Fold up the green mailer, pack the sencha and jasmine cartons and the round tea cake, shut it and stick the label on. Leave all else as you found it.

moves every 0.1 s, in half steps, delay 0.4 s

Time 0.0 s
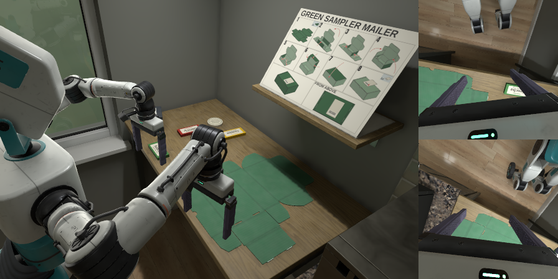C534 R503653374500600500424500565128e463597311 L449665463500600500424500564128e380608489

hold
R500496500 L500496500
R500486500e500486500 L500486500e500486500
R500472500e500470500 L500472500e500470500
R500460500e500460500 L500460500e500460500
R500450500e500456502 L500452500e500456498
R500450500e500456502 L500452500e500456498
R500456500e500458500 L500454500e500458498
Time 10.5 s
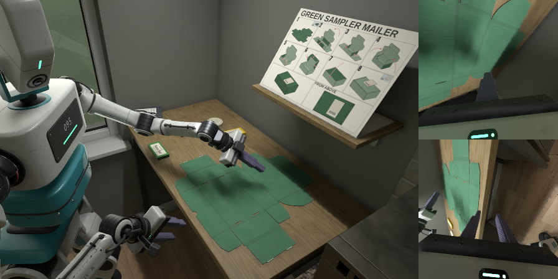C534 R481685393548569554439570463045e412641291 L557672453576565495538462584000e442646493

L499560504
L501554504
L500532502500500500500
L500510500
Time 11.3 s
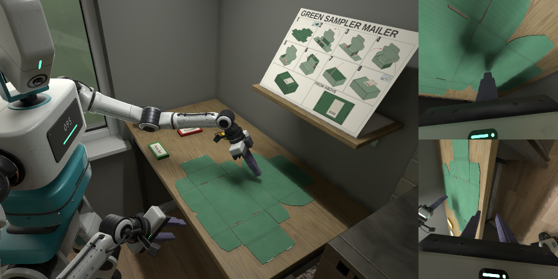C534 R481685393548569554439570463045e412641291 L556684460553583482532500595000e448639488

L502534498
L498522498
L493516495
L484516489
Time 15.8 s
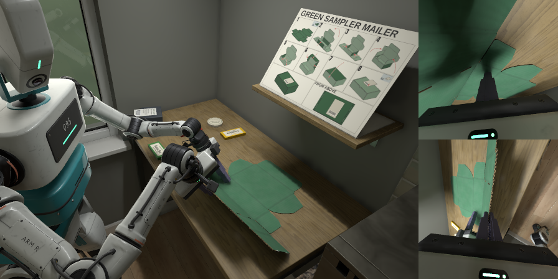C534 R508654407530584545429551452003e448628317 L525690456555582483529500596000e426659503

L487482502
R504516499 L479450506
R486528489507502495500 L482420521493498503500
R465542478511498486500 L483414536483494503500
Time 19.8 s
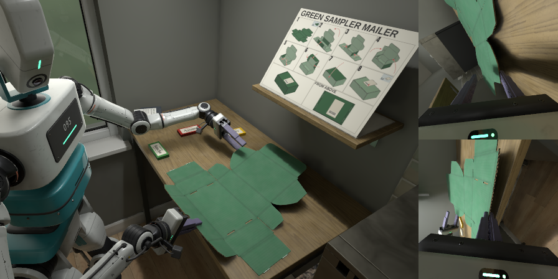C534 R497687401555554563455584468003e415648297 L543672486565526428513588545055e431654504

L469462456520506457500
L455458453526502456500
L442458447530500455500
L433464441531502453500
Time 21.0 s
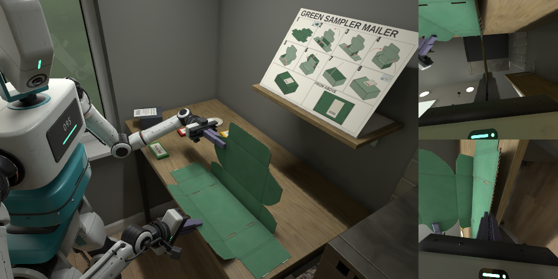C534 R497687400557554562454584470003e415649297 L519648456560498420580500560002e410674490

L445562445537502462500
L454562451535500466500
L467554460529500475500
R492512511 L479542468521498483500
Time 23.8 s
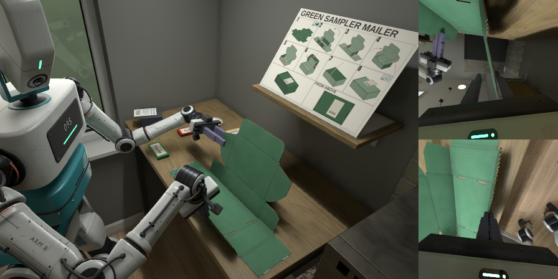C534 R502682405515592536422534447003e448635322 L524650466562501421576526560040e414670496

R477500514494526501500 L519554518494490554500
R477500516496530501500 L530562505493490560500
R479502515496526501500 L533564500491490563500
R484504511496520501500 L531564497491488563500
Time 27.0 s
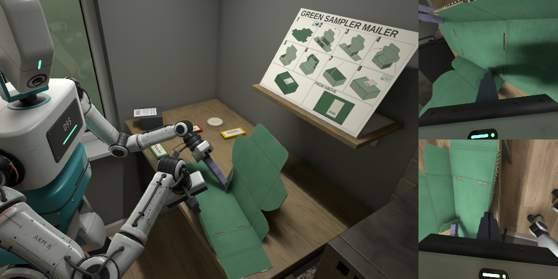C534 R495681410524593529411533469003e448637324 L523686447563560451479574564000e412673491

L413484519500504502500
L405480534499508506500
L415478556496514513500
L428478575493522519500
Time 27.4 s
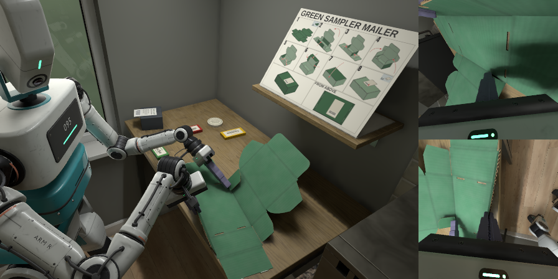C534 R495681410524593529410533470003e448637324 L523687446566559453478574563000e409674489

L429476579492526521500
L421476569492528523500e493470564
L404484538492528523500e480480545
L391494505494526521500e465490528
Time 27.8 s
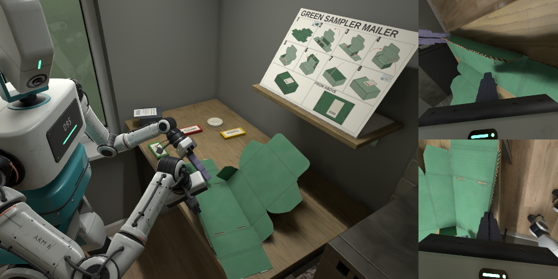C534 R495681410524593529410533470003e448637324 L504683454561561449478574563000e397676498

L405508477495522517500
L434522460495518515500
L488532451
L537534454
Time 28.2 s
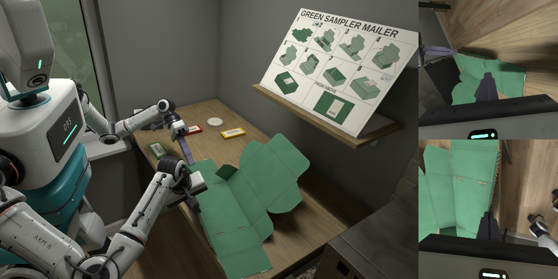C534 R495681410524593529410533470003e448637324 L486679467540566436478575563000e393670512

L567518475
L582496494
L580484482
L570486460
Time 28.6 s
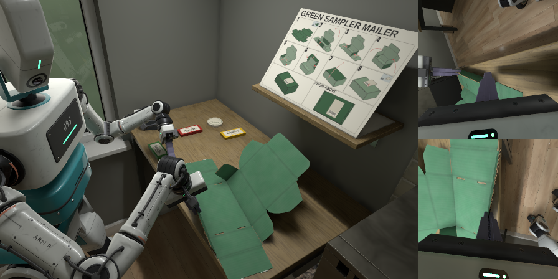C534 R495681410524593529410533470003e448637324 L473683460525567430478574563000e389671511

L546494437
L522502423
L497508426
L482510444
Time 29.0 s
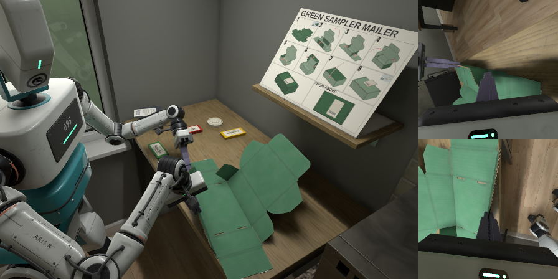C534 R496681410524593528410533471003e448637325 L489684455524567430478574563000e404669508

L483510471498500500500
L495502491
R499502504500500502500 L516486513
L537464533
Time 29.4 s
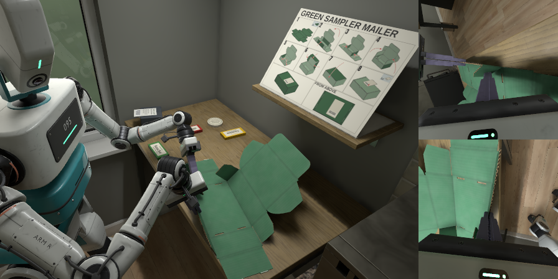C534 R496682409524593529410533470003e448637325 L494684440524567430478574564000e411670500

L537440553e546470514
R499502504500502502500 L526426559502500500540
R496502513500510502500 L515430551509496494540
R494502521500520502500 L509446540519492483540
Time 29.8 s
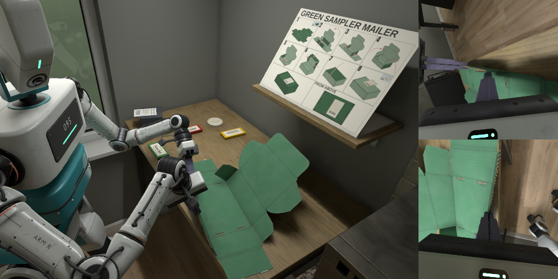C534 R495681409524593529410533470003e448637324 L494683437524567430479574563000e411670499

R495502515 L508474524531488473540
R497502506500504502500 L510496510541484465534
L512504502545480461500
L513500504548480460500
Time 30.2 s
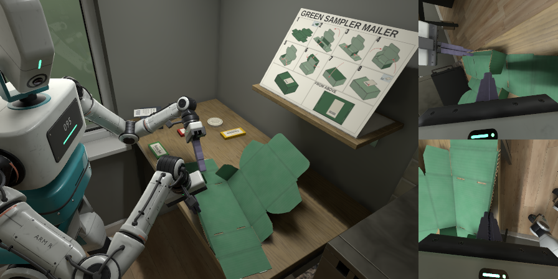C534 R495681411525593528409533473003e448637326 L500669449526568432479573565000e420663504

L511498504548482458500
L511498504548482458500
L511496506548480460500
L509492506546480459500
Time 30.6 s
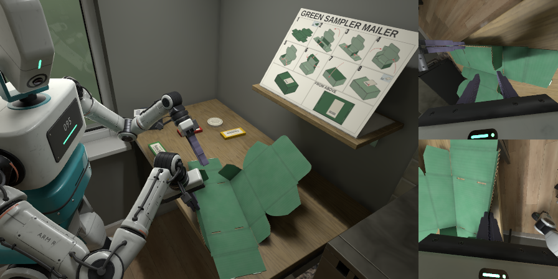C534 R495682413527593526408533479003e449638328 L502666452551575458487555582050e417664507

L508488503541482463500
L506490503536486468500
L504492503529490477500
L502494502519492483500
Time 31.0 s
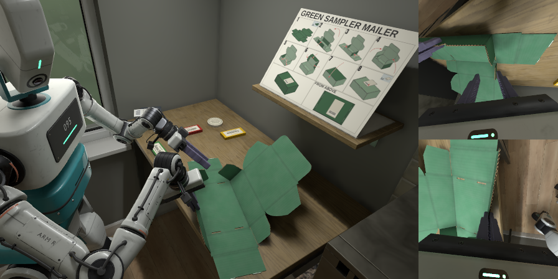C534 R494682413527593526408533479003e449638328 L504665453577564493487526596050e414666505

L502496502510496492500
hold
hold
hold
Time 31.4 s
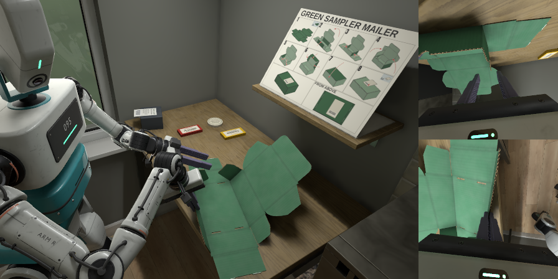C534 R494682413527593526408533479003e449638328 L505663453589542517480503598050e413668501

L521520506501498496497
L545540510501498492500
L552550513501500492500
L552548513501502492497e500496510
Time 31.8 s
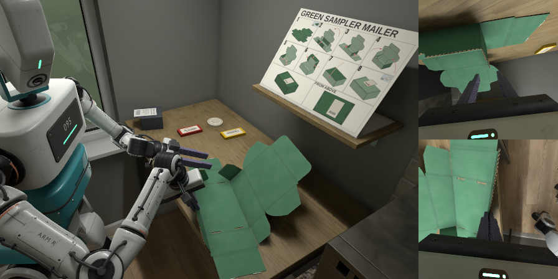C534 R494682413527593526408533479003e449638328 L506663453590538520478500598050e413669500

L549544513501500492500e505496505
L541538509501500494497
L524524504
hold
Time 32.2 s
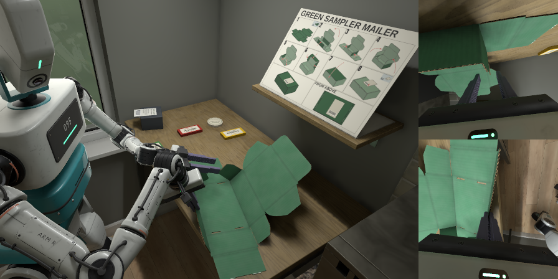C534 R494682413527593526408533479003e449638328 L515671456592533522477500597044e412669501

hold
L500500500500500500497
hold
L502500500500500500497
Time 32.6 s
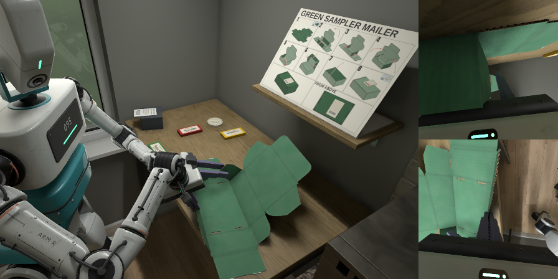C534 R494682413527593526408533479003e449638328 L522678457593529522477500597041e413669501

hold
L500500500500500500497
hold
L500500500500500500497
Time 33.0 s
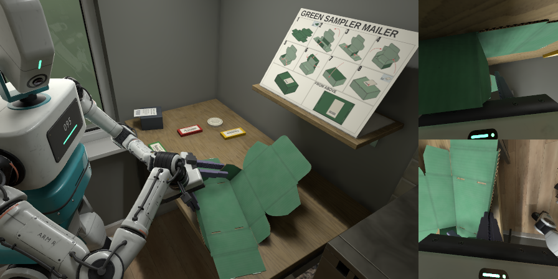C534 R494682413527593526408533479003e449638328 L522678457593530522477500597035e413669501

hold
L500500500500500500497
hold
L500502500500500500497
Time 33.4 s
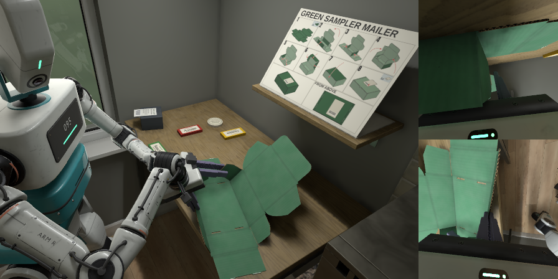C534 R494682413527593526408533479003e449638328 L522678457593530522477500597029e413669501

hold
L500500500500500500497
hold
L502500500500500498497
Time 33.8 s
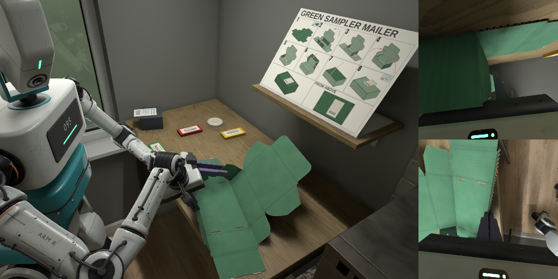C534 R494682413527593526408533479003e449638328 L522678457593530522477500597023e413669501

hold
L500502500500500500497
hold
L500500498500500500497
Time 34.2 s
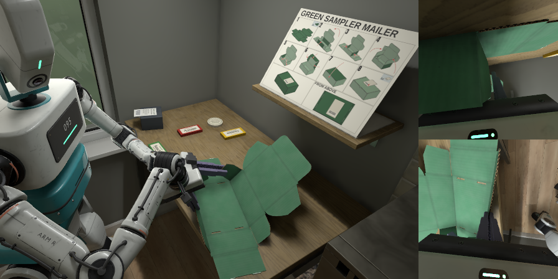C534 R494682413527593526408533479003e449638328 L522678457593529522477500597017e413669501

hold
L500500500500500498497
hold
L500502500500500500497
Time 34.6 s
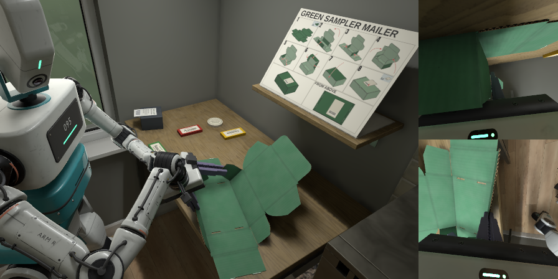C534 R494682413527593526408533479003e449638328 L522678457593530522477500597011e413669501

hold
hold
hold
R502500500499500508500 L494508499498500510500
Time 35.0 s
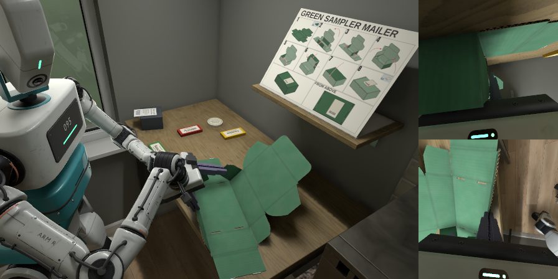C534 R494681413527593526408533479003e449638328 L522678457593529522477500597003e413669501

R504500501498500514500 L486514498496500520500
R508502501495500515500 L481520495495500526500
R510502502495502517500 L479522492493502527500
R510500502495502517500 L481520493493502527500
R510500502495504515500 L481518491493502527500
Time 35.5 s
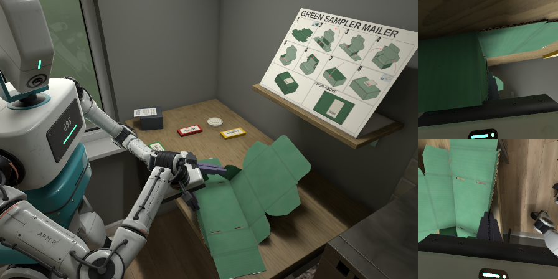C534 R494681413525593526407530478003e449638328 L521678457592533522477500597003e413669501

R512500502495504515500 L481516491493504527500e519490497
R512500502495504515500 L482516489493504527500
R513502504495504515500 L482516489494504523507
R512502502498504514500 L482520489495504517500
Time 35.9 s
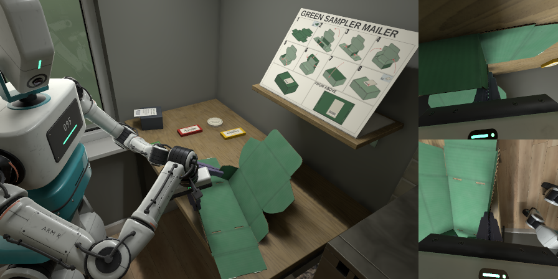C534 R495681413513596523405519476003e452635333 L518681457584549521476500597003e415668500

R509502504499506508500 L486526489496504511500
L487532492499504508500
L489534494499504506500
L493532495497504506500
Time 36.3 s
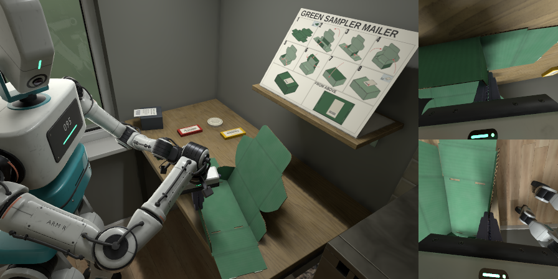C534 R497681413501598520403506475003e454633339 L515685456575563519476500597003e419667498

L495524495
hold
hold
L498508498500502502490
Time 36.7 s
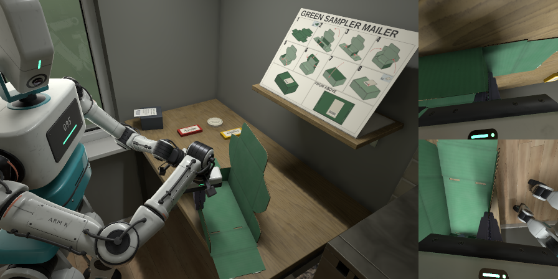C534 R497681413499598520403503477003e455632341 L513689456572567518476500597003e418667498

R506500501500502500527 L500502500500500500500
hold
hold
hold
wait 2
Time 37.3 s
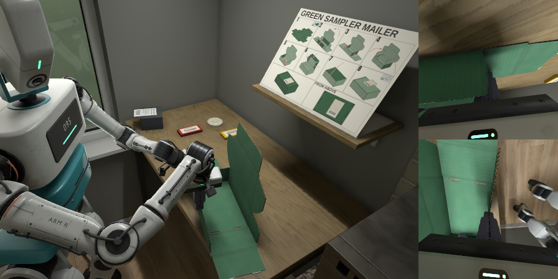C534 R497681413498598520403503477003e455632341 L513690456572567518476500597003e417668497

R500496498
R501470482e503482482
R502440464500502500470e505468470
R505426450504508503500
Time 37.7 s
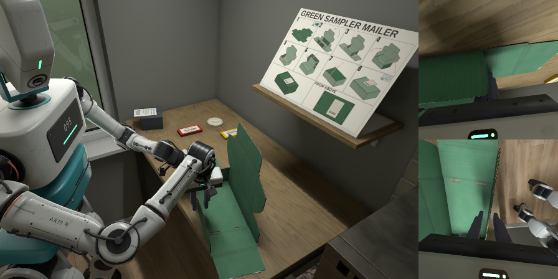C534 R498681413499598520403503478030e455632341 L513690456572567518476500597002e417668497

R508430445506518509500 L504502501500502500500
R512456445511534516500 L516500499500512500500
R517482448518550524500 L531500497500526500500
R522496447521558528500 L540500495500534500500
